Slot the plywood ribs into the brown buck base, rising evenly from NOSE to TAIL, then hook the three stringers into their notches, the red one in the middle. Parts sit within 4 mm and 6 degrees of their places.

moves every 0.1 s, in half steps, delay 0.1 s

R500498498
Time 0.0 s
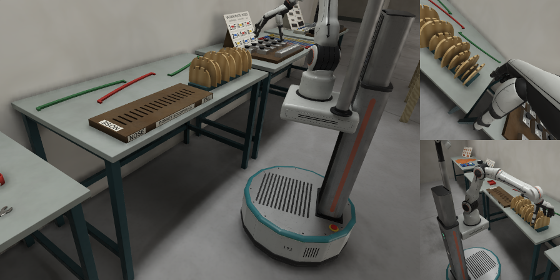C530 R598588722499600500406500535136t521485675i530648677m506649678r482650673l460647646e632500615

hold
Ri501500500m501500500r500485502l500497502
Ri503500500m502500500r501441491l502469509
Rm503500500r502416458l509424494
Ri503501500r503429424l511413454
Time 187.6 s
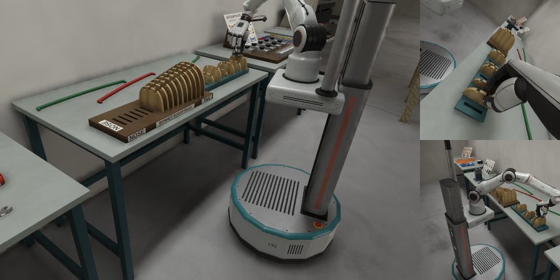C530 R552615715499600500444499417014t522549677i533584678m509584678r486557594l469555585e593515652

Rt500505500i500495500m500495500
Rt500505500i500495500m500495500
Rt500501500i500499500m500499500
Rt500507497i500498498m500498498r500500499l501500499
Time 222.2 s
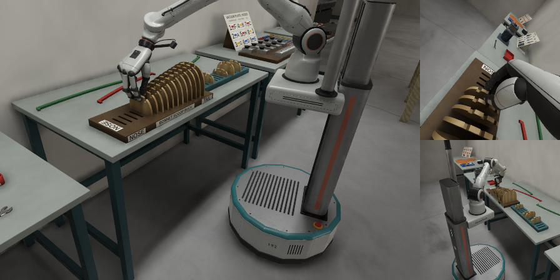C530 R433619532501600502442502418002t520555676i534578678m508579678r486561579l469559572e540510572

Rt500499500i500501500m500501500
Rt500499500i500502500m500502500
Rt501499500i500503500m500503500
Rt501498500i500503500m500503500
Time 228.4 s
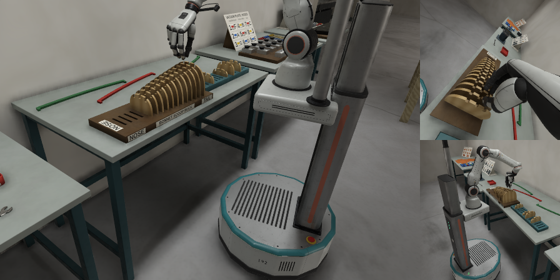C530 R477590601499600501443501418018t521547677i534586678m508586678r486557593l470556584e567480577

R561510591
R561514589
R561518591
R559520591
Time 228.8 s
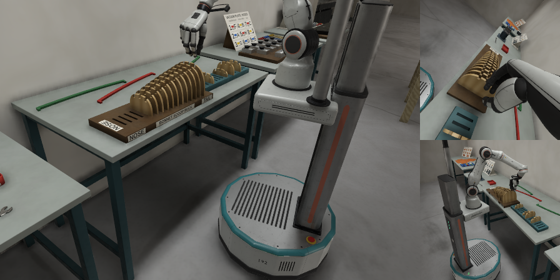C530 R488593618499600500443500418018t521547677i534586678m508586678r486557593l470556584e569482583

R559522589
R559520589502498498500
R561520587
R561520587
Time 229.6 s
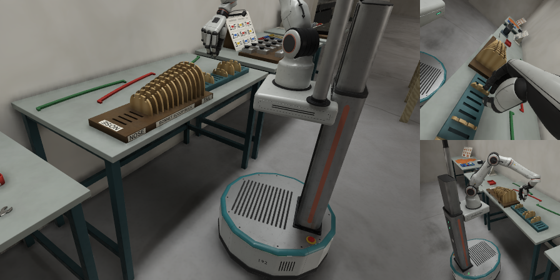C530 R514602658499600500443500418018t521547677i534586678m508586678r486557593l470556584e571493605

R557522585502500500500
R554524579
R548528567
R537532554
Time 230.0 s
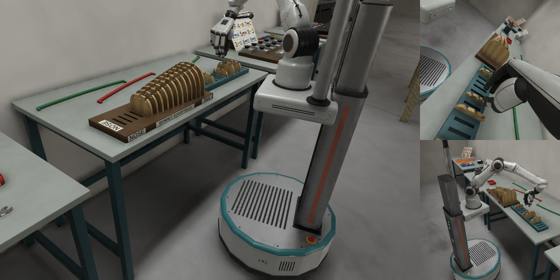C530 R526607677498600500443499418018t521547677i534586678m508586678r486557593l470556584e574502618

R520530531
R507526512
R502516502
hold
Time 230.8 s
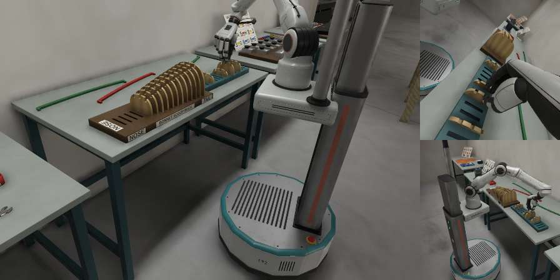C530 R531615685499600500443500418018t521547677i534586678m508586678r486557593l470556584e575510624

R502496498
hold
hold
hold
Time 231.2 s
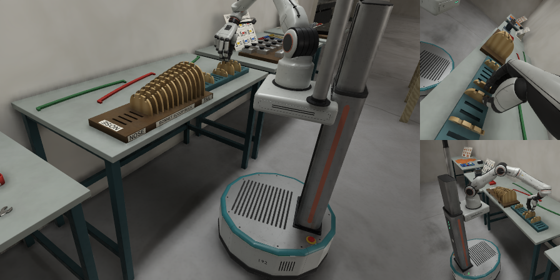C530 R531615685499600500443500418018t521547677i534586678m508586678r486557593l470556584e575510624

R500498496
R498498494
hold
R500498496
hold
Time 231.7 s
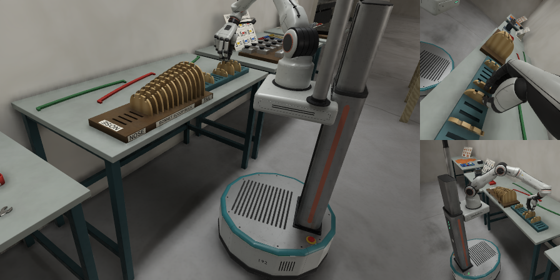C530 R531615685499600500443500417018t521547677i534586678m508586678r486557593l470556584e575510624

hold
R500514496
R500528496t500503500i500496500m500497500
R500530496500498500500t500505500i500494500m500495500
R502520496t500505500i500494500
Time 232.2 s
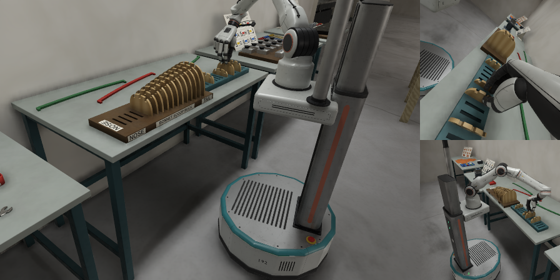C530 R531620684499600500444500417013t522549677i534583678m508584678r486557593l470556584e574512625

R502510498t500505500i500494500m500495500
Rt500505500i500494500m500495500
Rt499500500m500495500
Rt500500499i499499499m500495499
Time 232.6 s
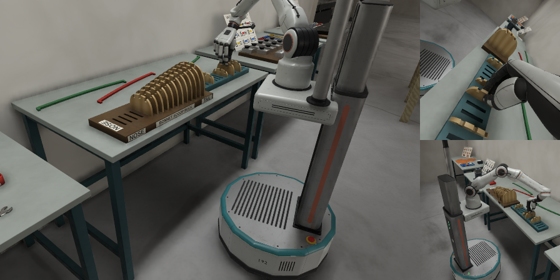C530 R531621684499600500444500417005t521552677i534578679m509579678r486557593l470556584e574513626

Rt501508497i499496498m500498498
Rt501515496i499494498m500498498r500500496l500500496
Rt502519494i498492497m500496497l501500496
R500492496t502517495i498491497m500494497r500500496l501501496
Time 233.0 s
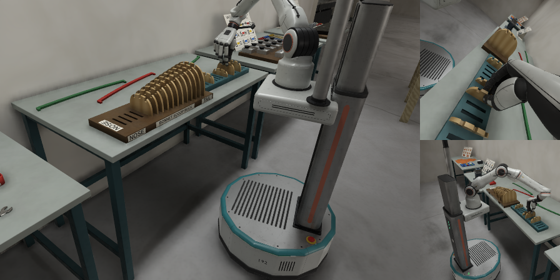C530 R531621684499600500444500417003t521553677i534578679m509578678r486557591l470556582e574513626

R500486498r500500496l501501496
R502476498t502515495r500500496
R502466498r500501496l500501497
R502452496r499501496l500501497
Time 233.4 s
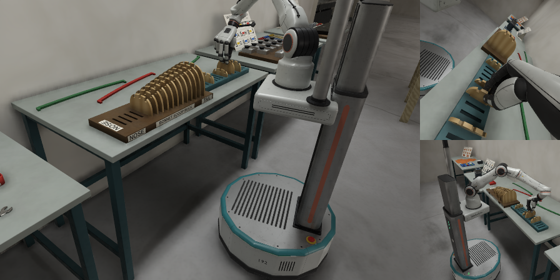C530 R531618684499600500444500417003t521554676i534578679m509578678r486557586l470557578e574511625

R500440494
R491438484r499501496l500501497
R482444471
R469450448r500502498l500501497
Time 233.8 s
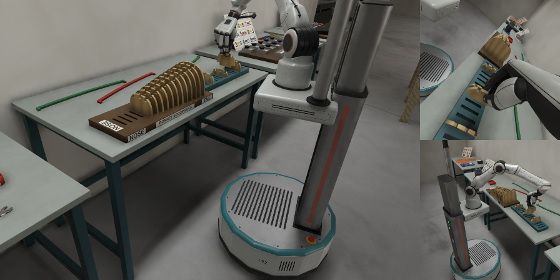C530 R529604681499600501444500417003t521554676i534578679m509578678r486558581l469559574e575504619

R454452428500500500500
R447456419r500502499
R445460413500500500500
R443462411500500500500
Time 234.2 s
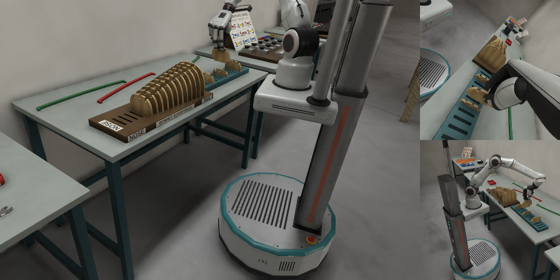C530 R518595664500600502444501417003t521554676i534578679m509578678r486560580l469559572e573493606

R443462411500500500500
R445462413
R443462411
R443462411498500500500
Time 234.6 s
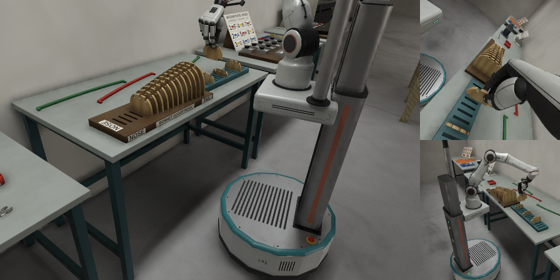C530 R507588648500600503444503417003t521554676i534578679m509578678r486560580l469559572e572486596

R443464411500500500500
R443462411
R445462413
R445464413
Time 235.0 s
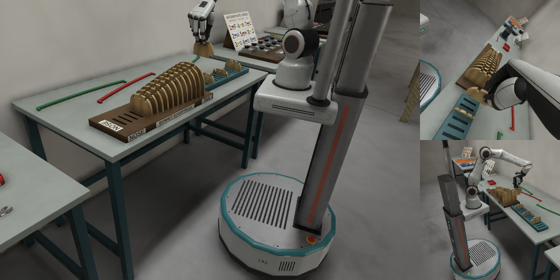C530 R494580628501600504444504417003t521554676i534578679m509578678r486560580l469559572e572481584

R443464413
R443470413500500502500
R441478409
R441490407
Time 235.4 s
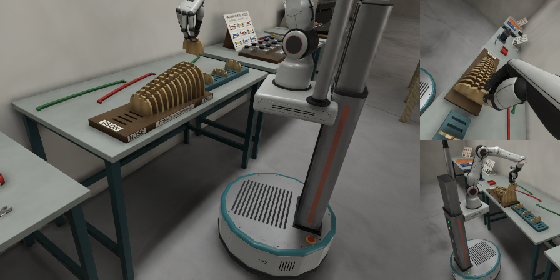C530 R482573608501600504444504417003t521554676i534578679m509578678r486560580l469559572e572478575

R441498409
R441510409500502500500
R441516411
R441520411
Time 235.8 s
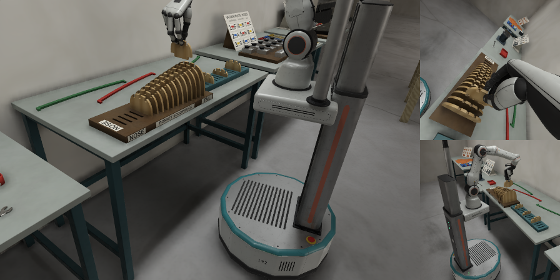C530 R469574588503600505444506418003t521554676i534578679m509578678r486560580l469559572e570478570

R441520411
R443520411500500504500
R443520411t503515495m499493497r499501499
R443520411
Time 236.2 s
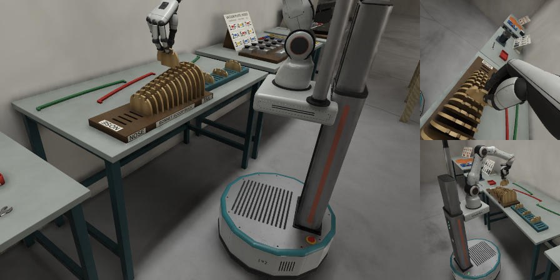C530 R456579568503600506444506418003t521554676i534578679m509578678r486560580l469559572e563480566

R441522411500500502500
R441522413
R443524411
R443526411
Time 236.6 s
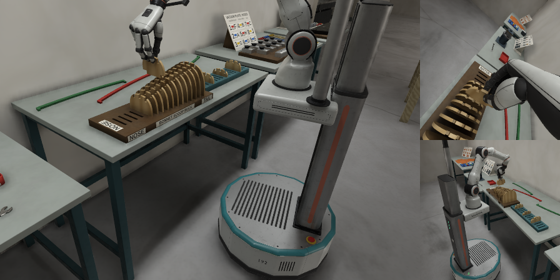C530 R441585546504600506444507418002t522554676i534578679m509578678r485561579l469559572e551485560

R441528411500500504500
R445530419
R450536425502500502500
R461542442502500502500
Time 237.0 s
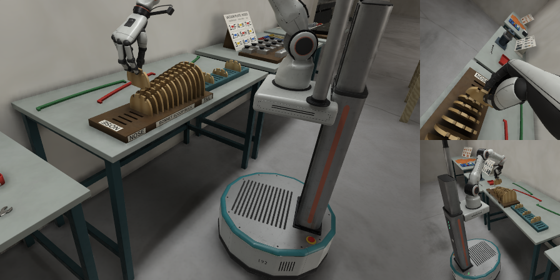C530 R431591529504600507444508418002t522554676i534578679m509578678r485561579l469559572e542491556

R474550459504500500500
R487560481508502498500
R493568490514502495500
R496558492520500493500
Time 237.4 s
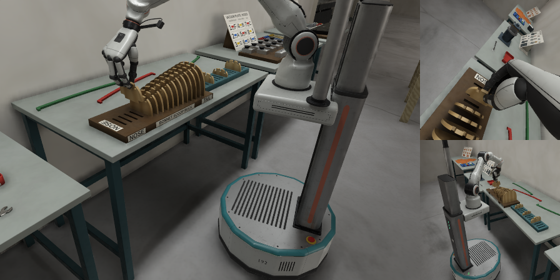C530 R426603521507599513444515419002t522554676i534578679m509578678r485561579l469559572e533498551

R495546488524500491500
R495536488526502491500
R495530490524502493500
R498520494518502495500
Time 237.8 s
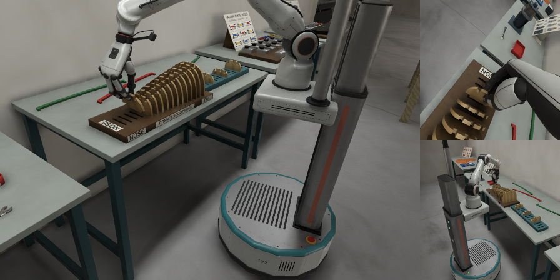C530 R425613519515594530445533423002t522554676i534578679m509578678r485561579l469559572e527507545

R500514498512500497500
R500506498
R502500500502500500500
hold
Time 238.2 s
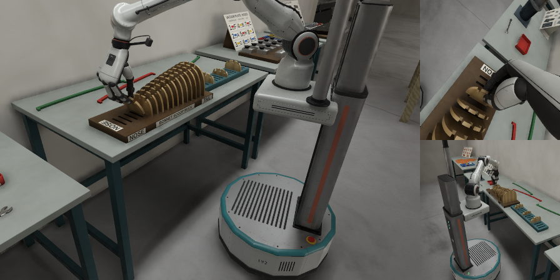C530 R424616519518591536446540426002t522554676i534578679m509578678r485561579l469559572e524511542

hold
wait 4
R504498504
hold
hold
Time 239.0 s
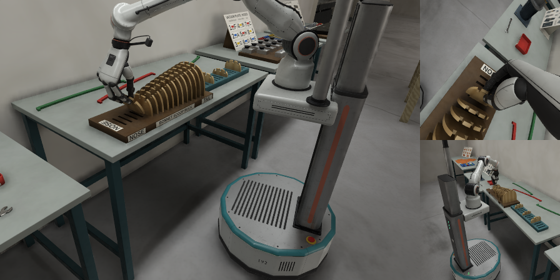C530 R425616519518591537446540426002t522554676i534578679m509578678r485561579l469559572e524511542

R502496502
Ri497490496m500494497
R502498504
R504502506498498498500
R506504508496498498500
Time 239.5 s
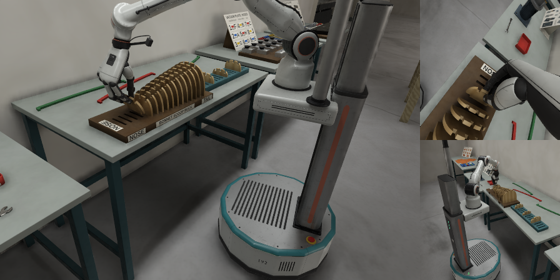C530 R425616520518591536446540426002t521554676i534578678m509578678r485561579l469559572e524511542

R506506508
R504504504498500500500
R502504500
R502506500
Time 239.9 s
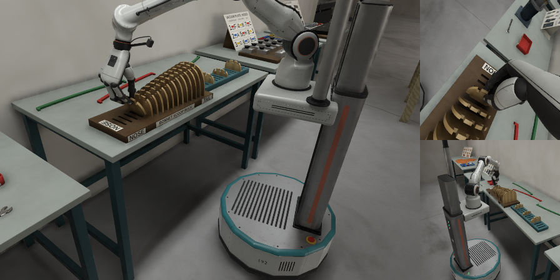C530 R425618520518592535447539425002t521554676i534578678m509578677r485561579l469559572e523512543

R502506500
R502504500
R504502500
R502498502
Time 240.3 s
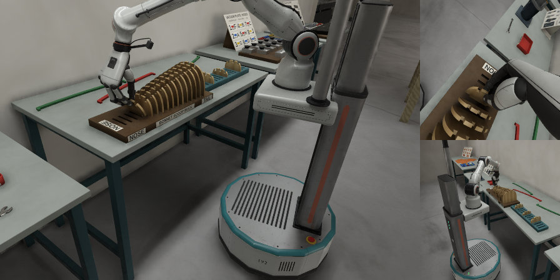C530 R425620520518592535447539425002t521554676i534578678m509578678r485561579l469559572e523512543

R504496502
hold
hold
hold
hold
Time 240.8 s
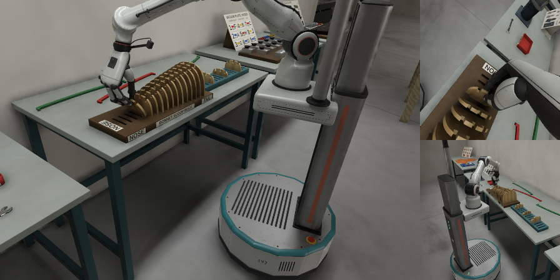C530 R425619520518592535447539425002t521554676i534578678m509578678r485561579l469559572e523512543

hold
R502498502496500502500
R504496502492500504500
R506494504486500509500
R508494506483500513500
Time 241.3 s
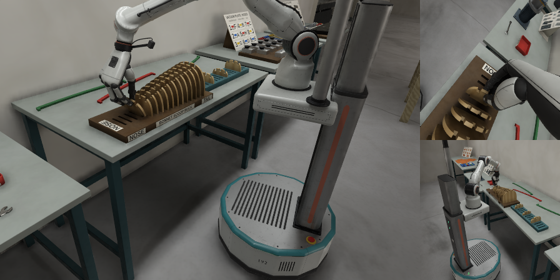C530 R425619520515594529446533423002t521554676i534578678m509578678r485561579l469559572e525509544

R511496509483500515500
R513498509485500511500
R515498509484500509500
R513498509486500509500
